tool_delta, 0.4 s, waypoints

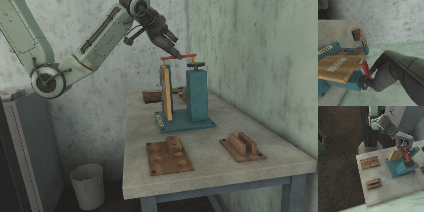R 62 62 883, 68 71 16, -16 -6 99, 5, tips 20 39 148, 21 73 150, 8 53 76, -13 51 68. Camera 339, -2 27 96, 100 8 0

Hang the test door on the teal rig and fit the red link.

R506500506500500501495t501509498i501492497m500500500r500500500
